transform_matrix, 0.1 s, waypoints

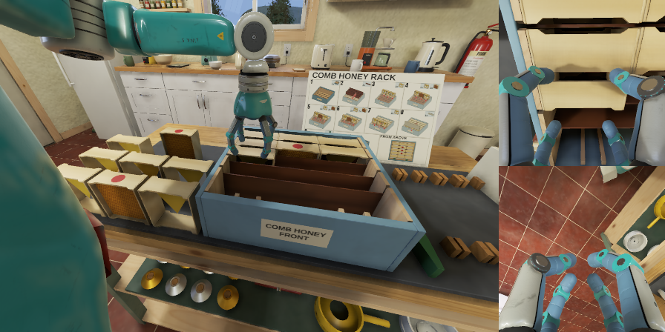R 317 -424 213, 2 -2 -100, 92 38 1, 22, tips 0 -18 123, 18 0 123, 0 18 123, -18 0 123. L 422 345 148, -1 0 -100, 98 -20 -1, 80, tips 0 48 123, 47 0 123, 0 -46 123, -46 0 123. Base. Head 46 34. Camera 138 63 360, 58 59 -56, 72 -70 0
right matrix: -0.382 0.924 0.017 0.317 0.924 0.382 -0.020 -0.424 -0.025 0.009 -1.000 0.213; gripper: 0.022; thumb: 0.000 -0.018 0.123; index: 0.018 0.000 0.123; middle: 0.000 0.018 0.123; ring: -0.018 0.000 0.123
left matrix: 0.200 0.980 -0.010 0.422 0.980 -0.200 -0.004 0.345 -0.006 -0.009 -1.000 0.148; gripper: 0.080; thumb: 0.000 0.048 0.123; index: 0.047 0.000 0.123; middle: 0.000 -0.046 0.123; ring: -0.046 0.000 0.123
base: 0.000 0.000 0.000
head: 0.799 0.599

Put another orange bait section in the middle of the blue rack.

right matrix: -0.382 0.924 0.014 0.317 0.924 0.382 -0.030 -0.424 -0.033 0.001 -0.999 0.213; index: 0.019 0.000 0.123; ring: -0.018 0.000 0.124
left matrix: 0.199 0.980 -0.010 0.419 0.980 -0.199 -0.003 0.358 -0.005 -0.010 -1.000 0.167; gripper: 0.070; thumb: 0.000 0.043 0.123; index: 0.043 0.000 0.123; middle: 0.000 -0.041 0.123; ring: -0.041 0.000 0.123
base: 0.000 0.000 -0.001
head: 0.786 0.599
